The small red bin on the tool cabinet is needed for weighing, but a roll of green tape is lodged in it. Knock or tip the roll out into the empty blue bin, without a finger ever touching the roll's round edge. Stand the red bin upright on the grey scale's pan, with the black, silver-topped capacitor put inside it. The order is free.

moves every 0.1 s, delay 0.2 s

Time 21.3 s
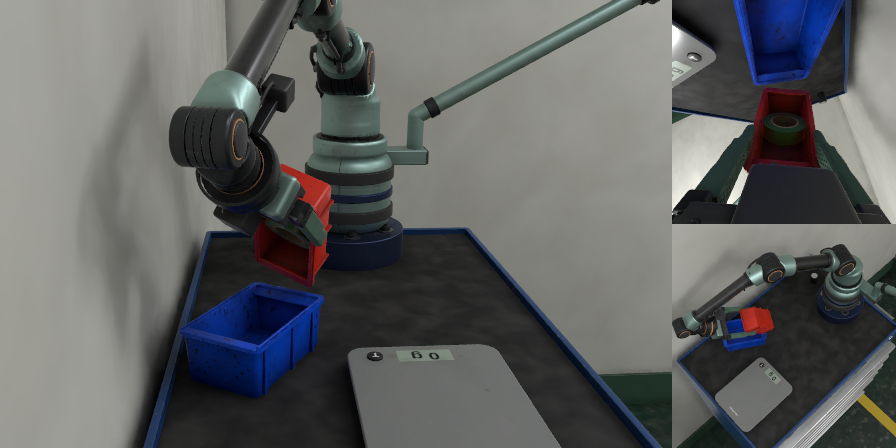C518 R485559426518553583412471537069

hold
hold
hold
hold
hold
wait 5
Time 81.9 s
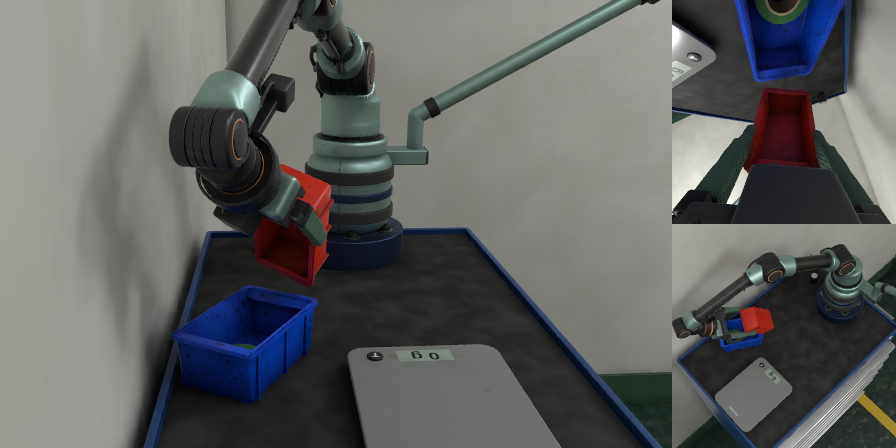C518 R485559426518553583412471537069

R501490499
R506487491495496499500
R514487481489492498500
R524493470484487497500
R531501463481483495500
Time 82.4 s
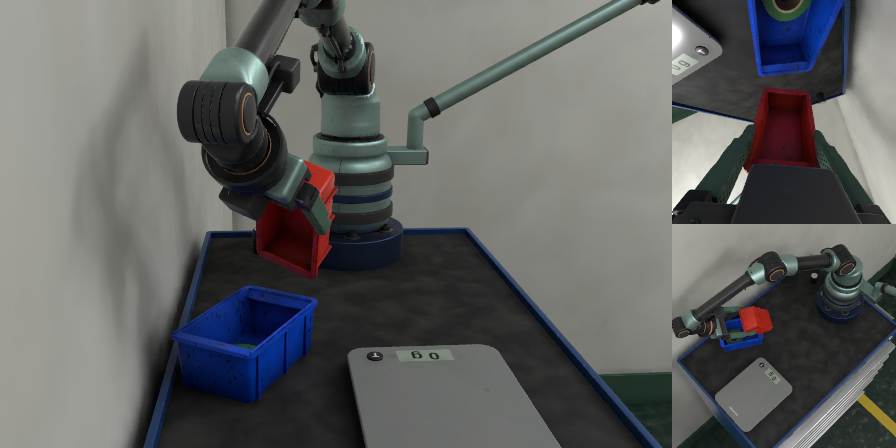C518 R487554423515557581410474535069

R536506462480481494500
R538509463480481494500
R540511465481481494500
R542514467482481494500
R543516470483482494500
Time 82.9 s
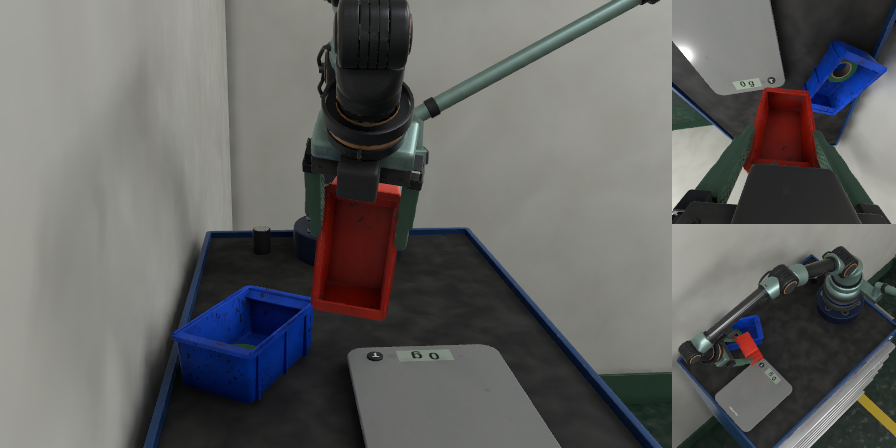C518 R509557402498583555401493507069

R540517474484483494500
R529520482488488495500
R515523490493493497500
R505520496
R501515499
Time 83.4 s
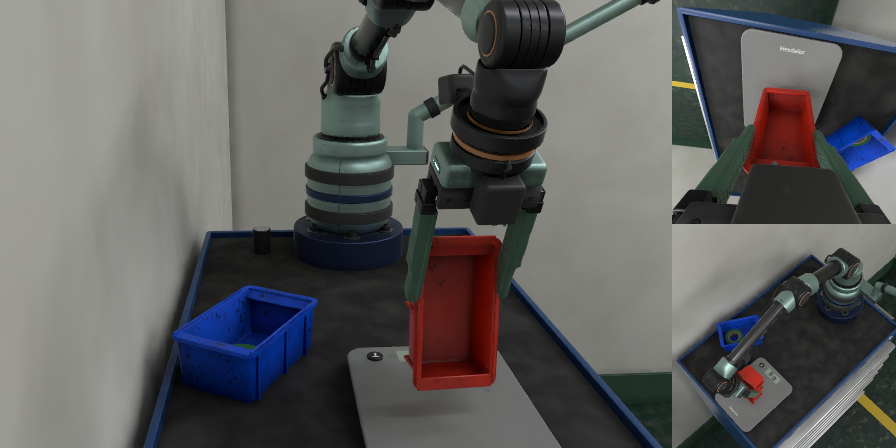C518 R527567391494594533402500482069

R500509499
R500506500
hold
hold
hold
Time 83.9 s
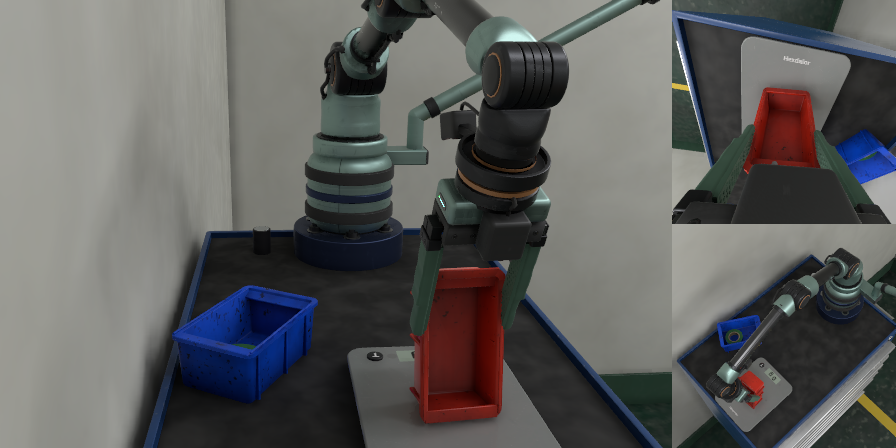C518 R527572391494594532402500481069

R499501500
R499502501499500500500
R500502501
R500502501499500500500
hold
hold
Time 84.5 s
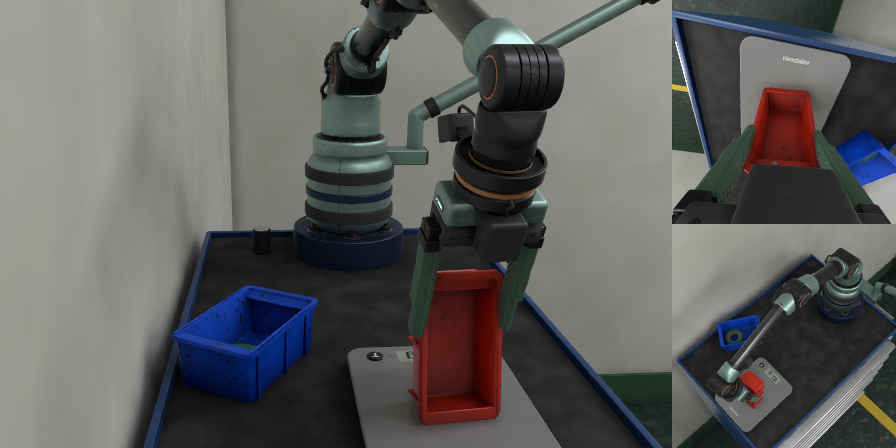C518 R527572391494595531402500481069

hold
R502501500
R501500500499501500511
R501500500
R501500500500500500500
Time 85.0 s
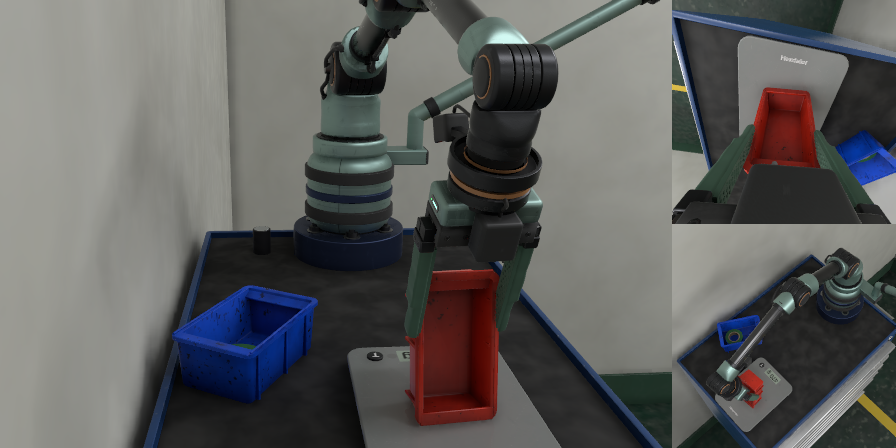C518 R526572391494595531402500481069

hold
hold
R501495500
R501488500
R500480500
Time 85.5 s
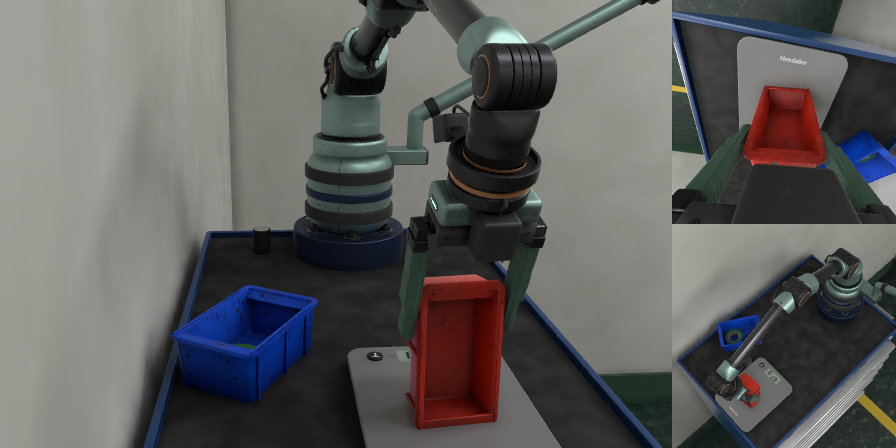C518 R526572391494595531402500482080

R500475500499500500500
R500471499493500499500
R500472499487500498500
R500482500482500497500
R500493501479500496500
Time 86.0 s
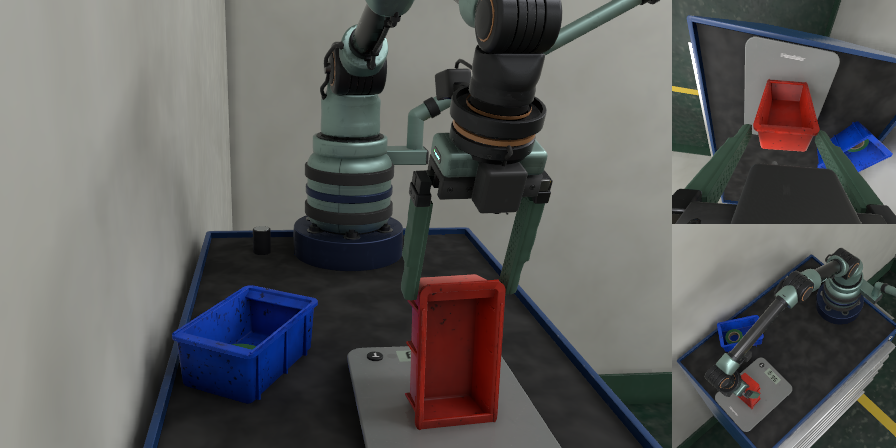C518 R526561391495596526402500482080

R500498501477500496500
R499498502475500495500
R499498503472500495500
R500498502470500494500
R500497501468500494500
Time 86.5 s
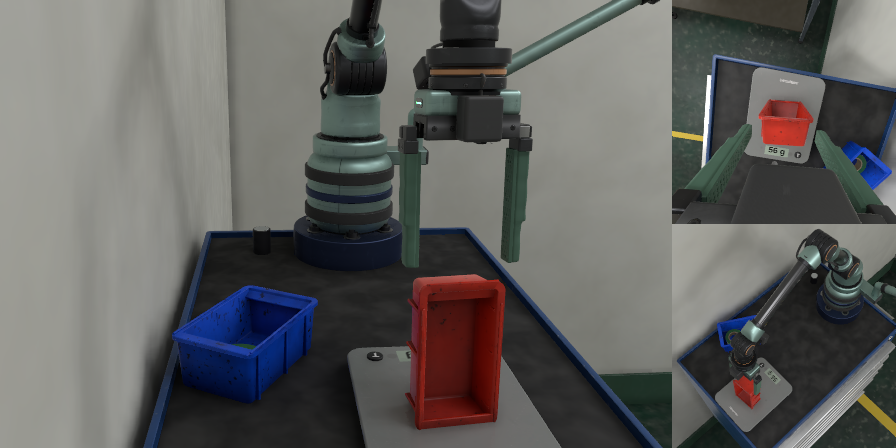C518 R526556391504598481402500482080

R500498500468500494500
R500499499469500494500
R500499498471500495500
R500498498472500495500
R501499498473500495500
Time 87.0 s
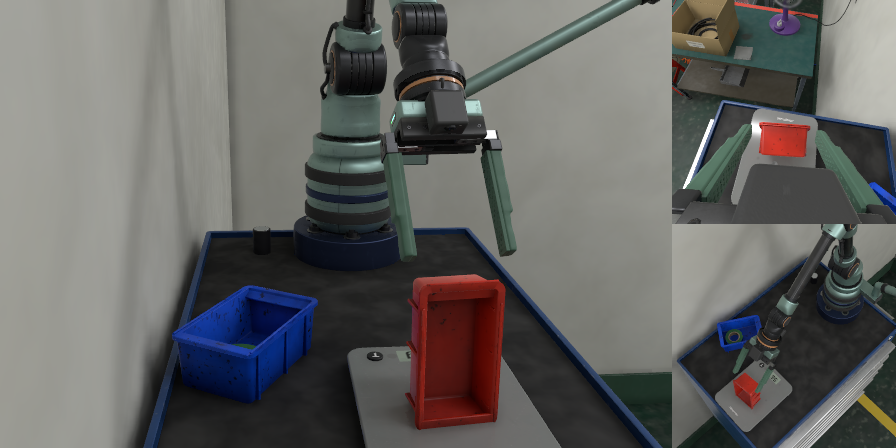C518 R526555391512574434402500482080

R501498498474500495500
R500498498475500495500
R500497499475500495500
R500497499478500496500
R500497500482500497500
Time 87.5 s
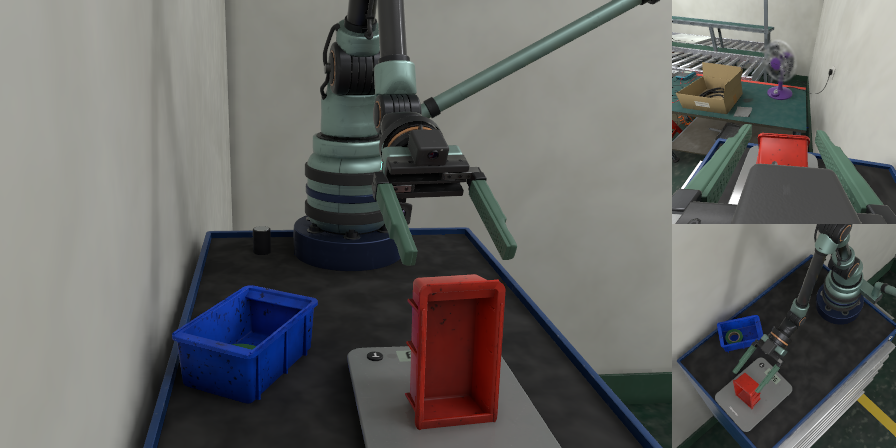C518 R526554390517533407402500482080

R500498500490500498500
hold
R500499500499500500500
R500499500
hold
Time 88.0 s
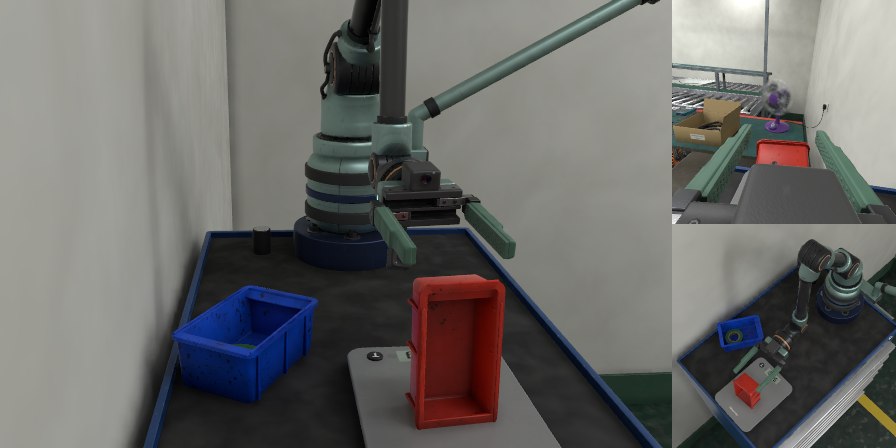C518 R526554391518507402402500482080

R500501499
R500505496502500500500
R500510494504500501500
R500516493504500501500
R500519494503500500500
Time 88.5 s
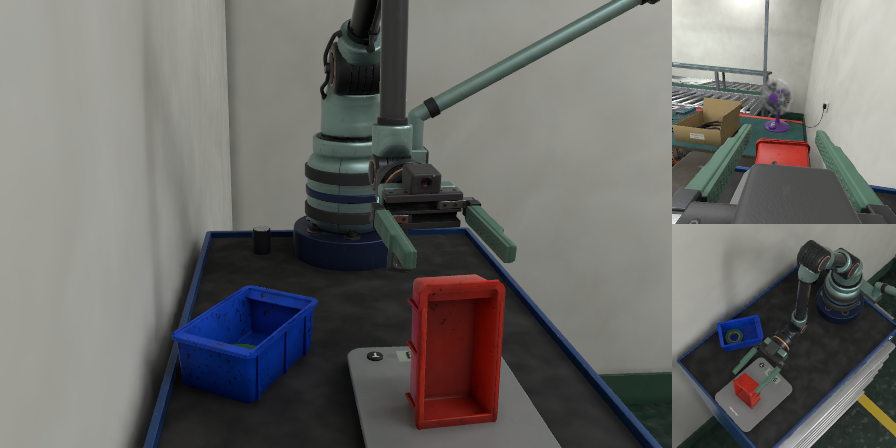C518 R526556389518510402402500482080

R500516497502500500500
R500511500501500500460
R500505500500500500460
R500501500500500500460
R500500500500500500490
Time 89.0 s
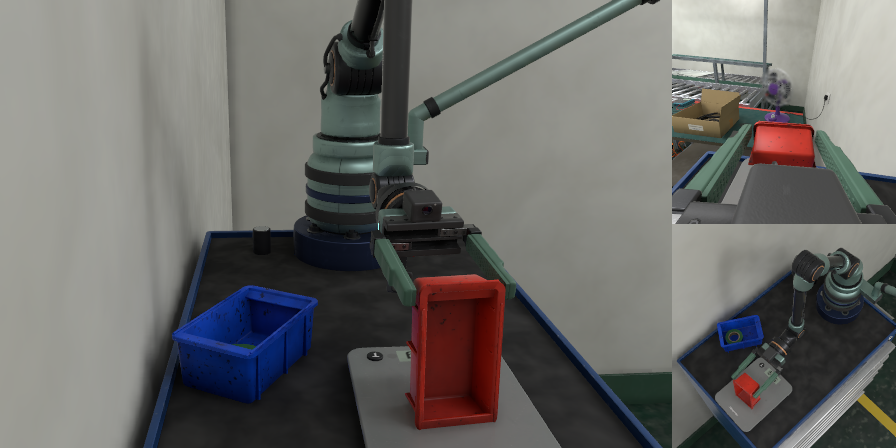C518 R526563388518513402402500482069

R500499500500500500490
R500494500500500500490
R500488501502500501500
R499485503509500503500
R498483505516500504500
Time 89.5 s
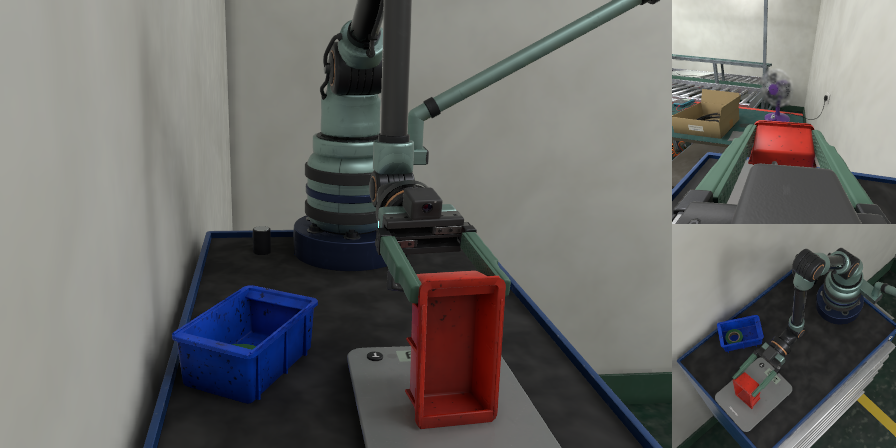C518 R526560388518514403402500482068

R496485510520500506500
R493491518523499509500
R489496524524498511500
R484498529525498512500
R479500532526497513500
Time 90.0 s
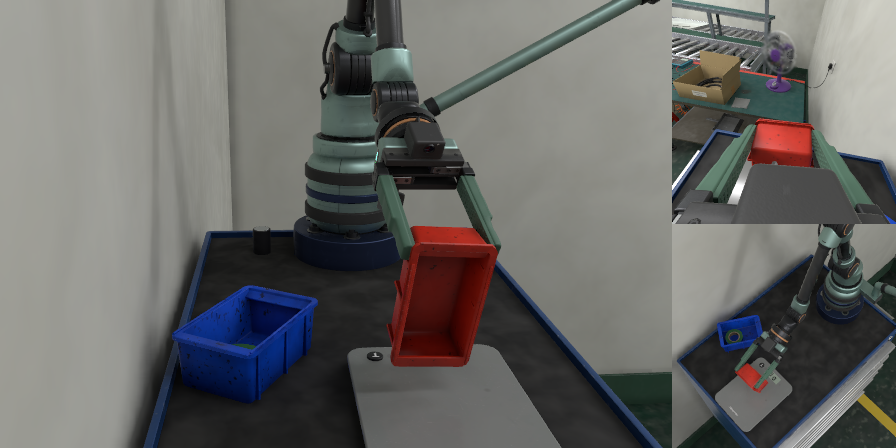C518 R524554394515547413402495480068

R472502537527496514500
R466505541527495514500
R463507543526495512500
R461509544525496510500
R460512545524497507500
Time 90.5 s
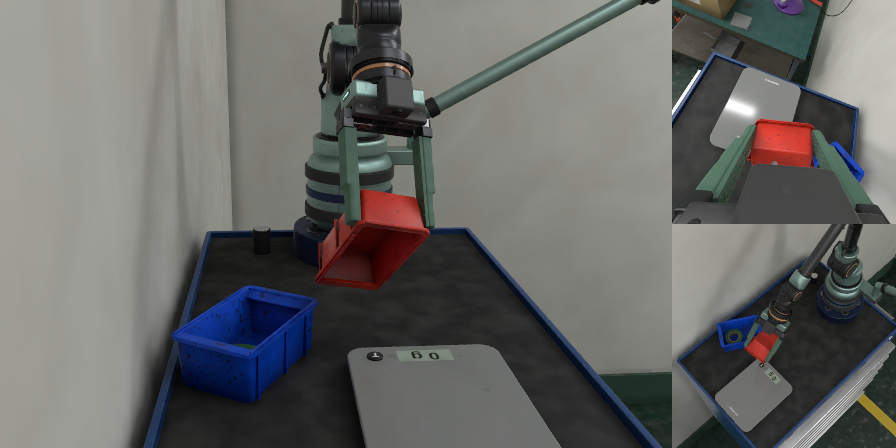C518 R510554413504584446407483468068

R460514545523498504500
R461516545521499502500
R463517545520500500500
R465519546519501498500
R469519545517502496500
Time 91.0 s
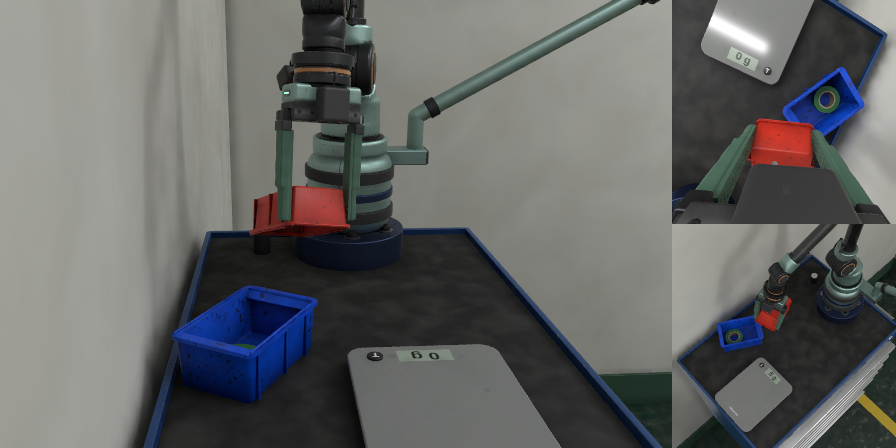C518 R491561437497599484410490458068

R477516538513502496500
R486512527509502496500
R494507513
hold
hold
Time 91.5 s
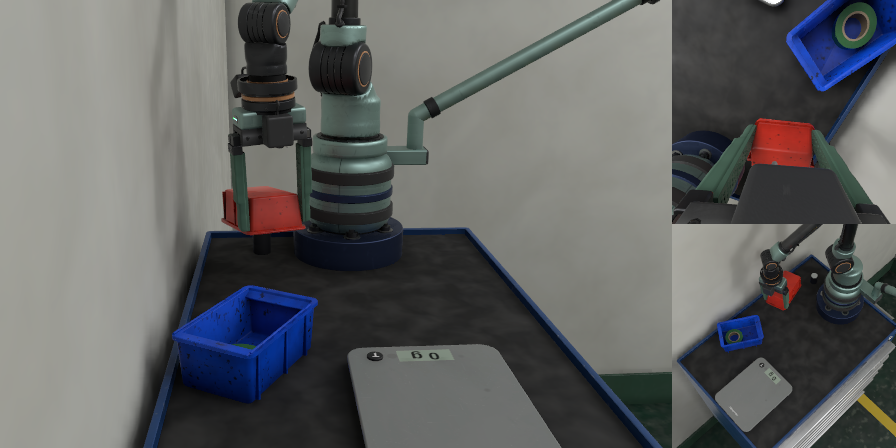C518 R479569457503600507409506460068

R501500500
hold
R499500501501500500500
R497501506502500499500
R495502514504500497500
R493503523507499495500
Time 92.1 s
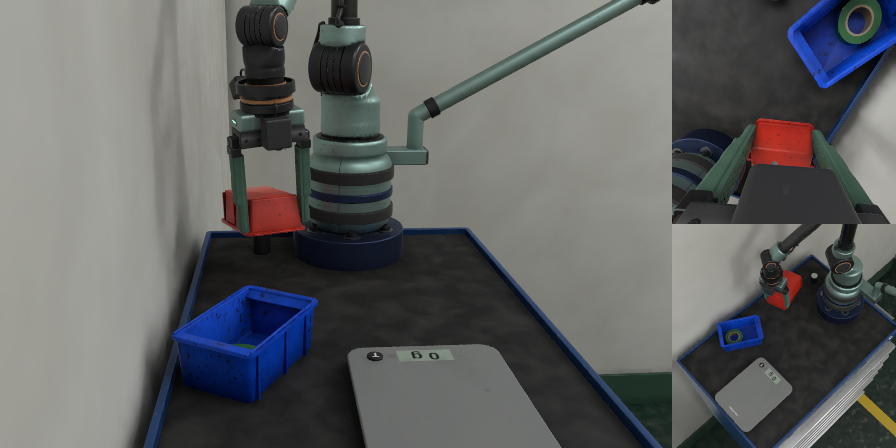C518 R478569458504600509409507460068

R492504529508499493500
R495505532508499492500
R498505531507499491500
R501505528506499491500
R503505526506500491500
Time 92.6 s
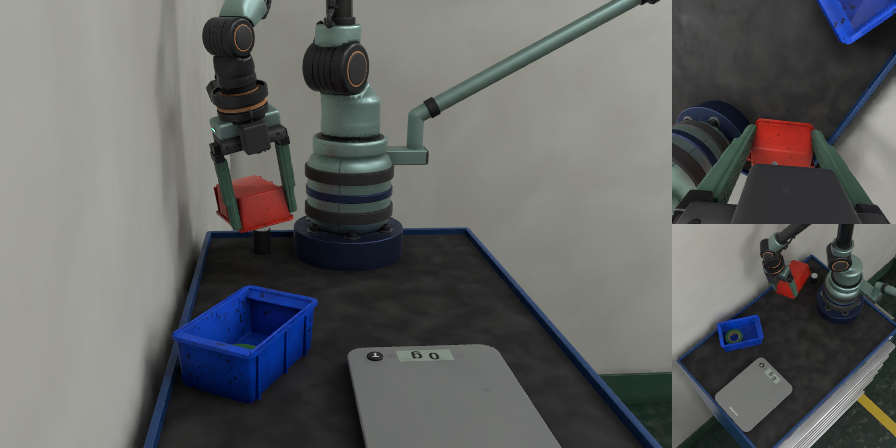C518 R474571472515597520411522460068

R504507523505501492500
R505508520504502493500
R505509516503502495500
R504509513502503496500
R503507510502502497500
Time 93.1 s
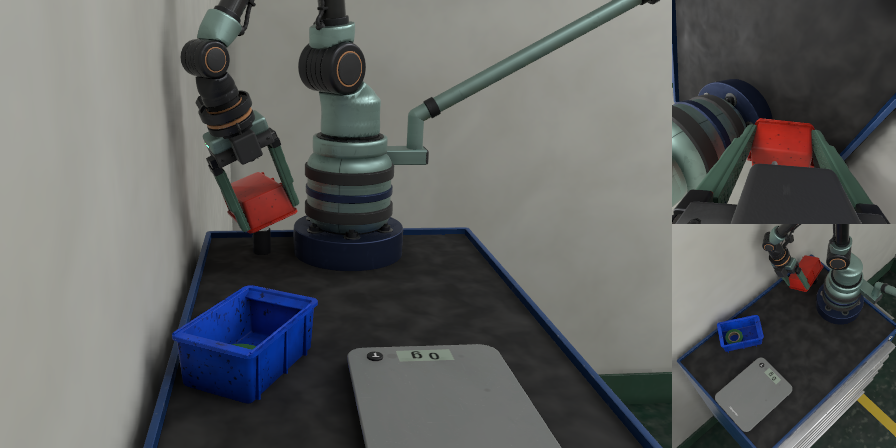C518 R475575486530591528415539464068

R502504505501501498500
R501502502
hold
hold
hold
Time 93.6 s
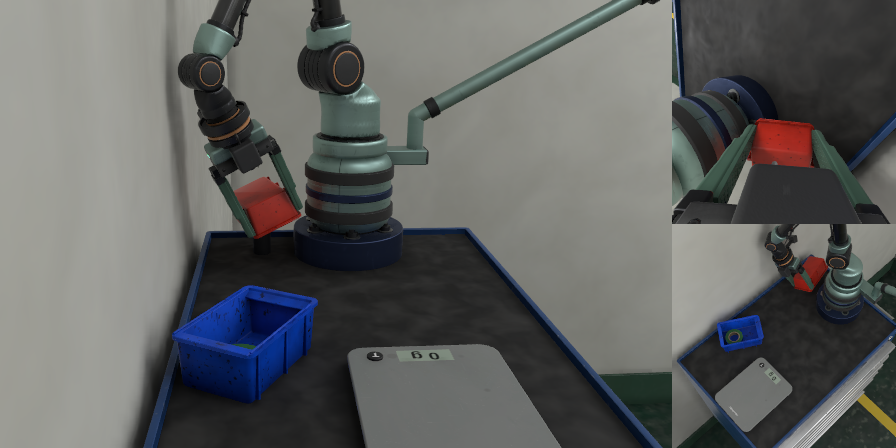C518 R476578489535589528416543467068

R500504499
R500508499
R500512500
R500514500
R499515500500501501500
R499515499
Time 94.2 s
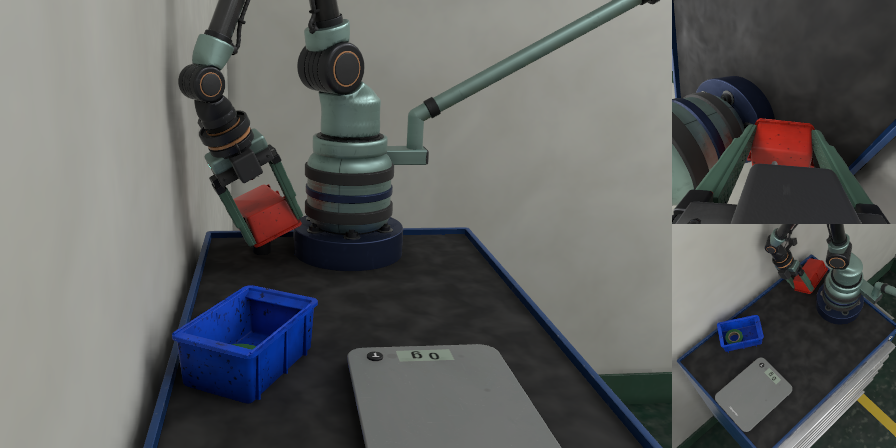C518 R476582489535589529416543467068

R500513499499500502500
R501511499
R501508497500501502500
R501505494501502503500
R501503492501502504500
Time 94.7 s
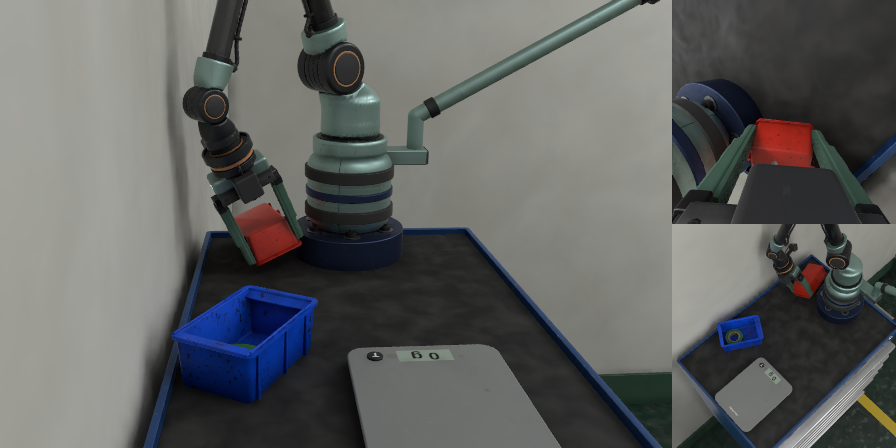C518 R476589489533590528415541467068

R501503491501502504500
R502503489501502505500
R502503487501503506500
R503503485500502506500
R504503484499501506500
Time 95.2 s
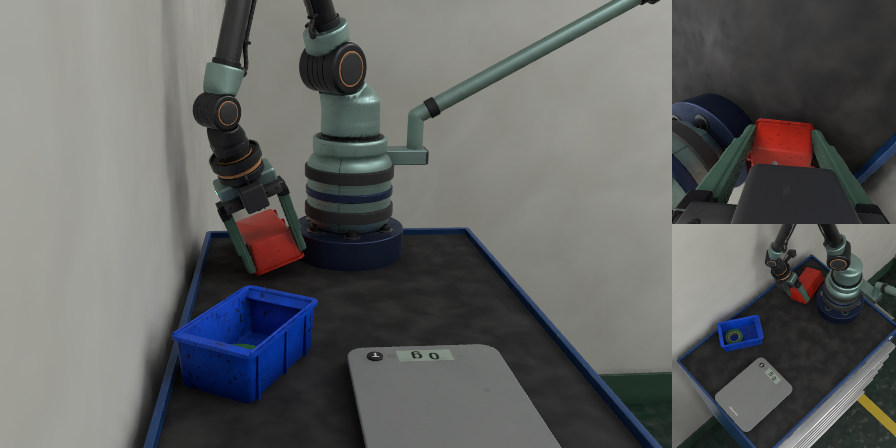C518 R477591483527592529411535472068

R505503481498500507500
R506502479497499507500
R508500479496497506500
R510499480496495505500
R511499480495494504500
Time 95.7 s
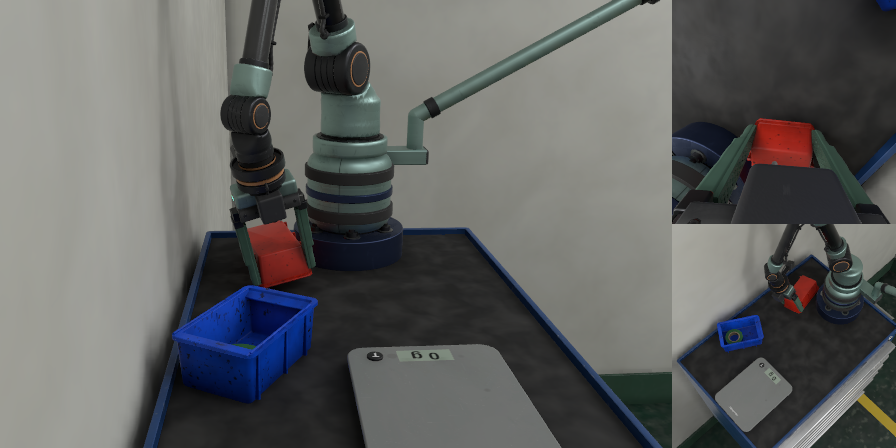C518 R482592472514596525407521470068

R511498480495494503500
R512498481495493503500
R512498482495493502500
R513497482494493502500
R514496481493494502500
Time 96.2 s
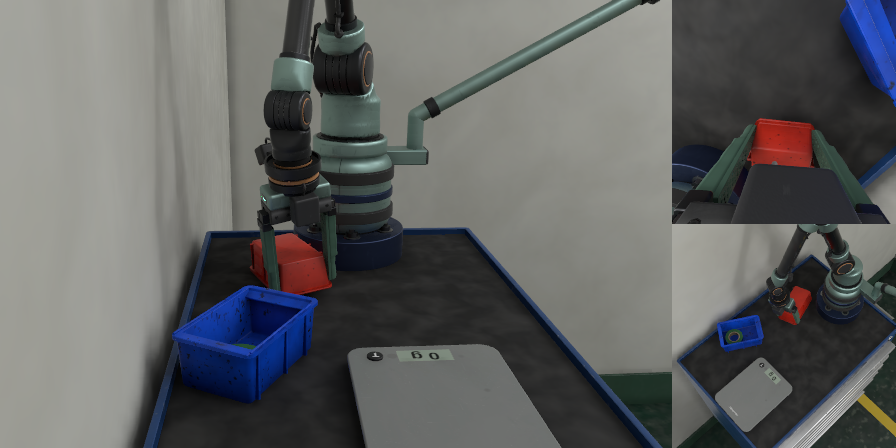C518 R489591461505598517410512457068

R514496483494494502500
R513496484495494501500
R512495486495495501500
R511495489495495501500
R508497492496496500500
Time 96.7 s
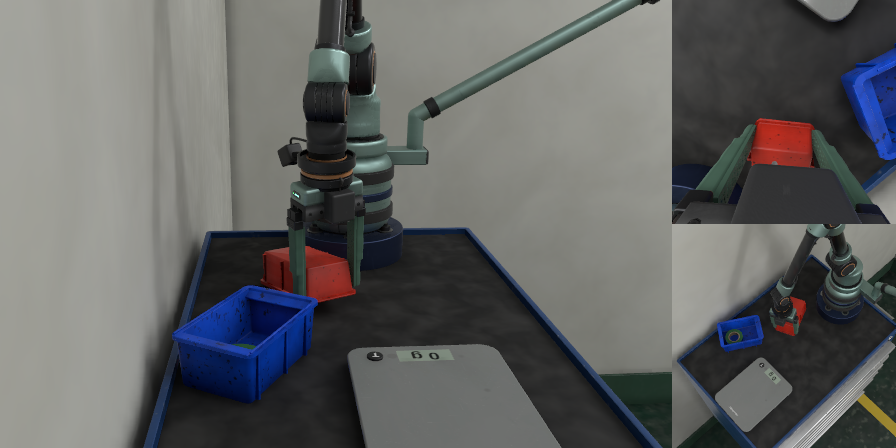C518 R497589452501600507415504447068

R505498494498498500500
R502498499500499500500
R498496503502499500500
R497489504
R499481502501500500500
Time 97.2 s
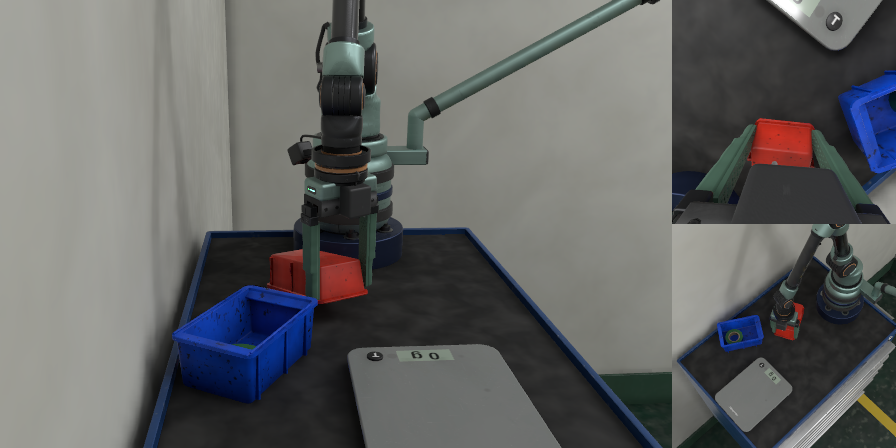C518 R500588450500600504418502443068

R500475501
R500473500
R500476500
R500483500
R500491500
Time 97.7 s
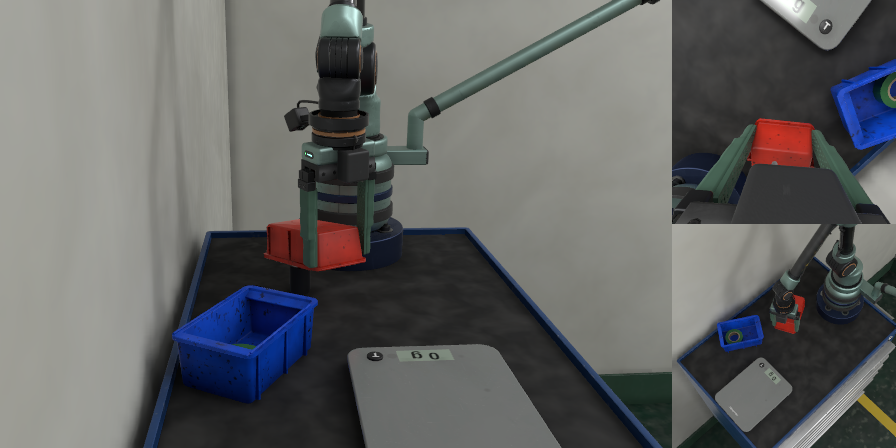C518 R499575450500600505418503443068

hold
hold
hold
R505494491496502500500
R510488481492503501500
R517482470487505500500
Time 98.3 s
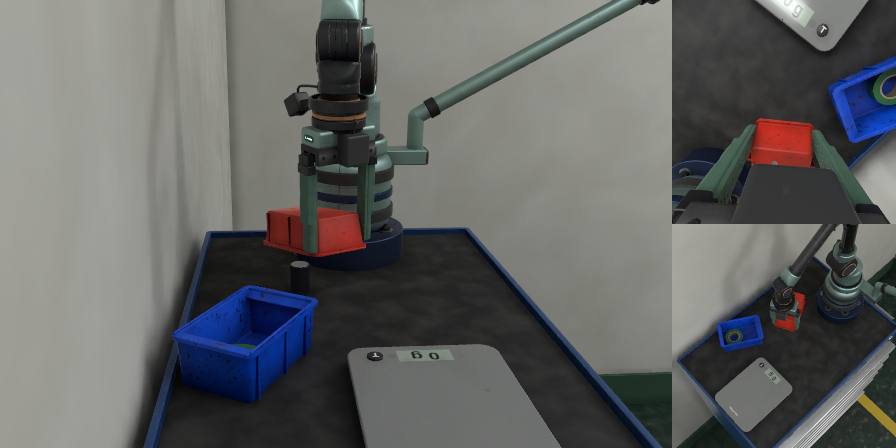C518 R500572449500600503417502444068

R522478461483507499500
R525478456479508497500
R526479454477509494500
R527481452475510492500
R527483450473510489500
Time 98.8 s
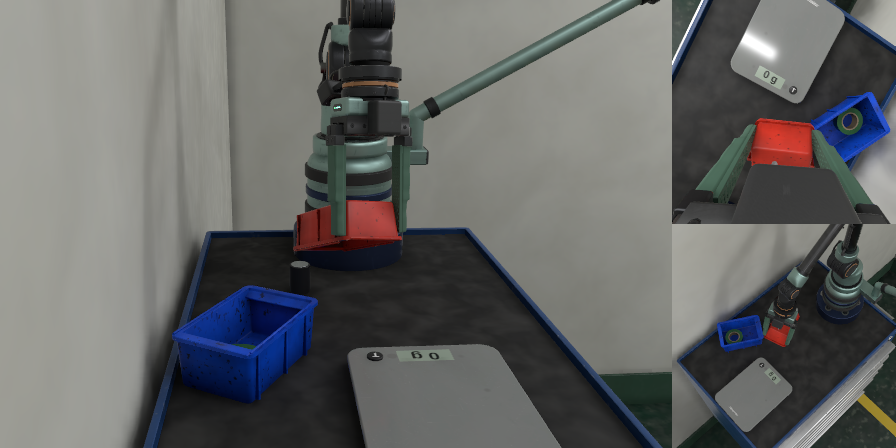C518 R509562431502597474411490455068

R525486450471509487500
R522488454471508486500
R518492461472506487500
R513495467473504488500
R509499472474503490500
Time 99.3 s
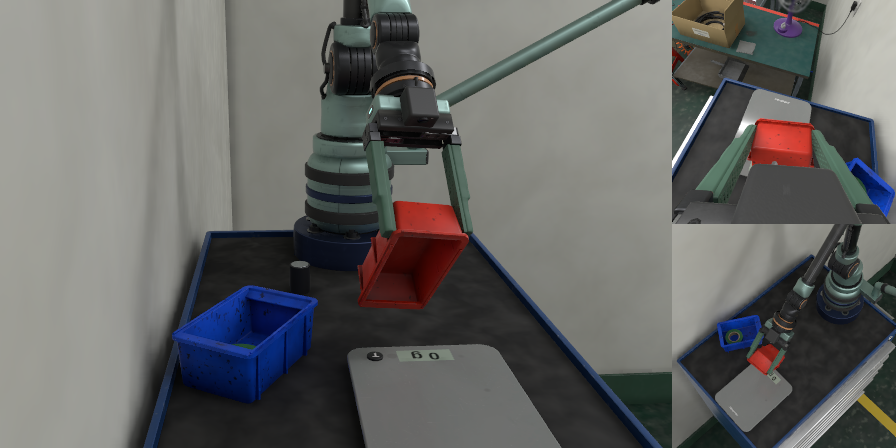C518 R522554405512570430403493476068

R505502477475502491500
R503505484476501493500
R501511494479501494500
R499515502482500496500
R499515504488500498500
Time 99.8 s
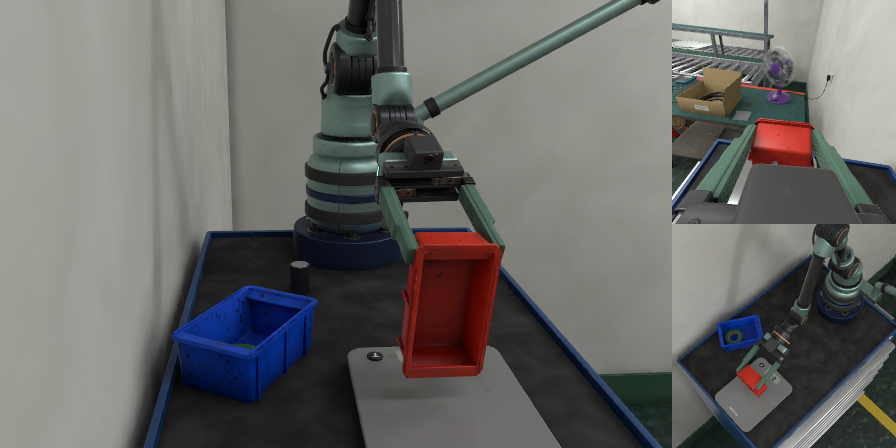C518 R525556392517525405402500482068

R499513503494500499500
R500509501
R500506500499500500500
hold
hold
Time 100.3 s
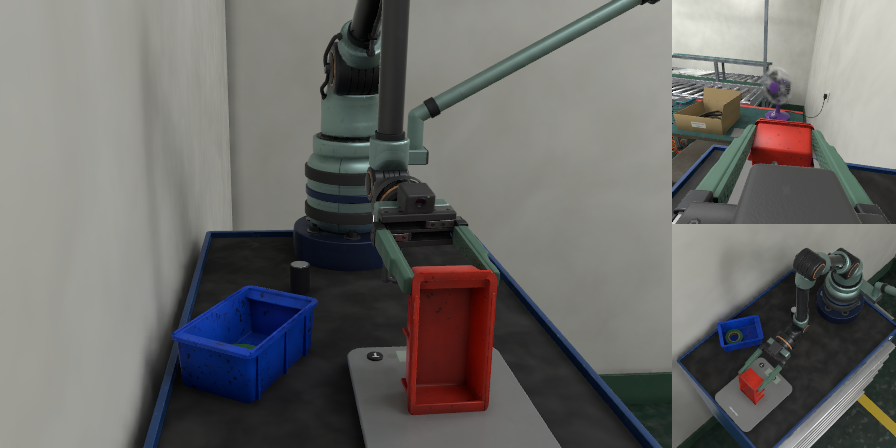C518 R525562394518513402402500482068

R500501500500500500512
hold
hold
hold
hold
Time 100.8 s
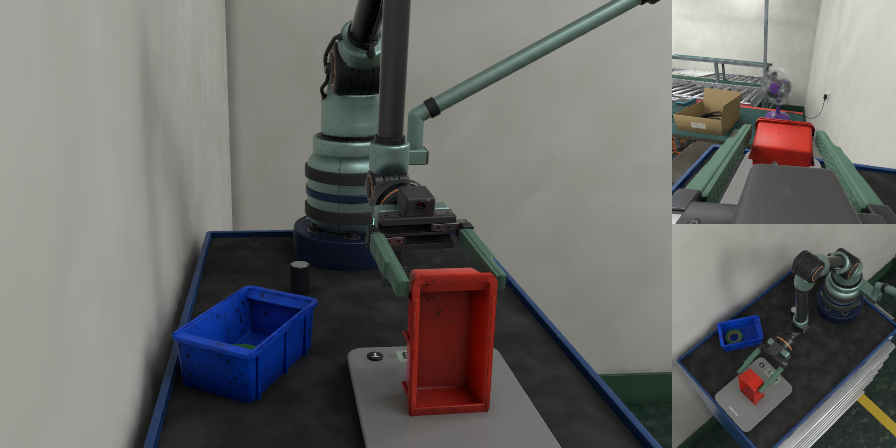C518 R525563394518513402402500482080

R499494500
R499486500
R501484497506500501500
R502487493515500503500
R502489491520500504500
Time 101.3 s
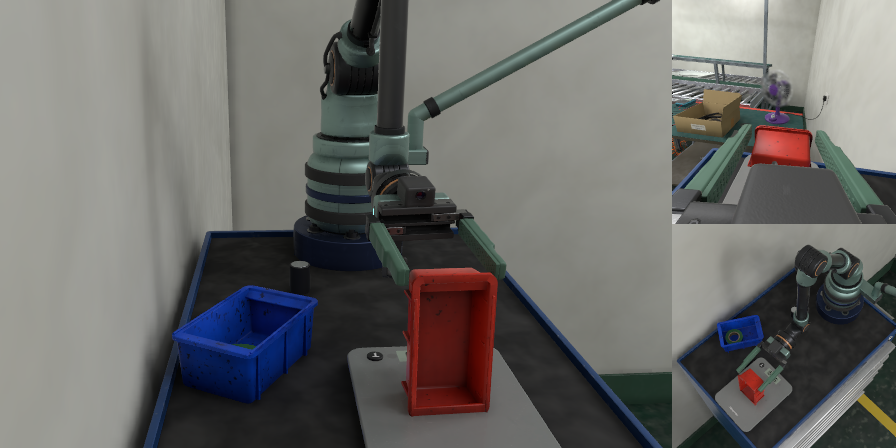C518 R525558393518516403402500482080

R501493495523500504500
R500499499525500504500
R500502502526500505500
R499502503527500505500
R499501504528500505500
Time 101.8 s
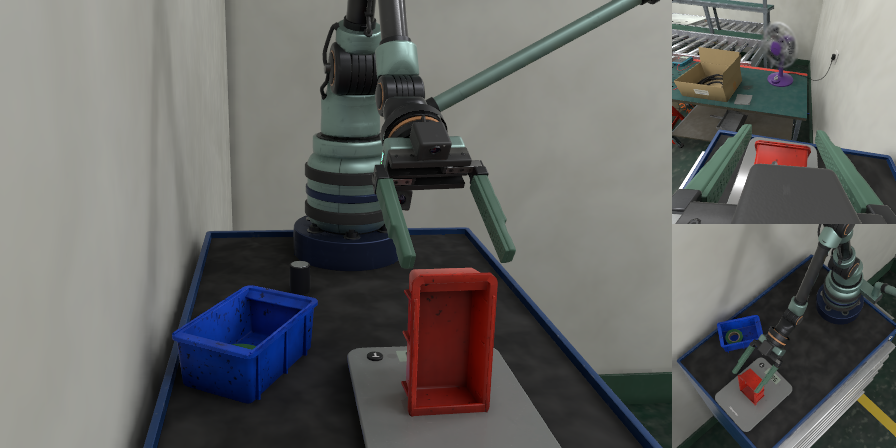C518 R526555390515551416402500482080

R499502504529500505500
R499503504531500506500
R500504504533500506500
R500504504533500506500
R500504504532500506500
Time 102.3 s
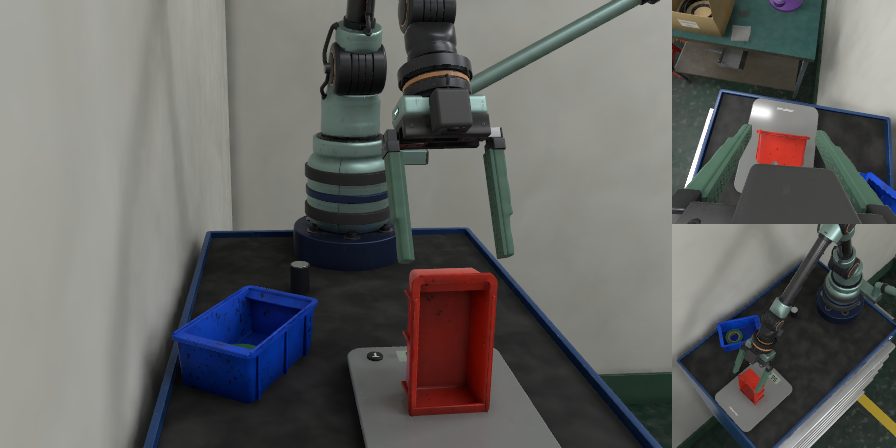C518 R525556392508589455402500482080

R500503503530500506500
R500502502527500505500
R500502501524500504500
R500501500522500504500
R500500500520500504500
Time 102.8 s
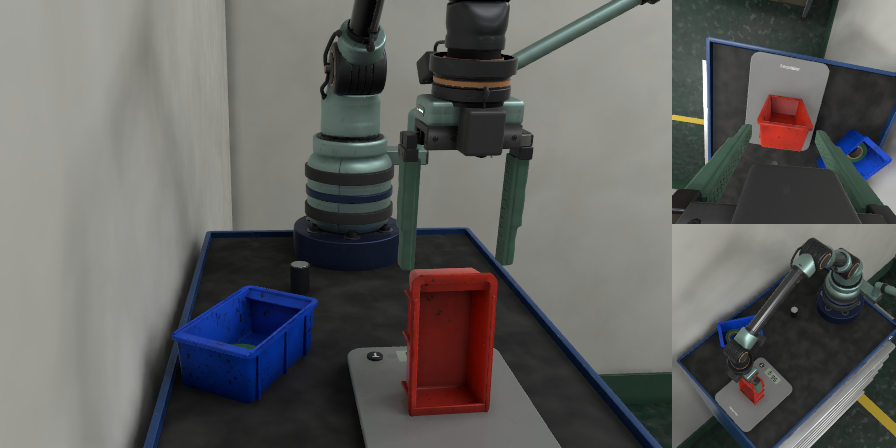C518 R525557393498600509402500482080

R500499500517500503500
R500499501514500502500
R500500501508500501500
R500500500
hold
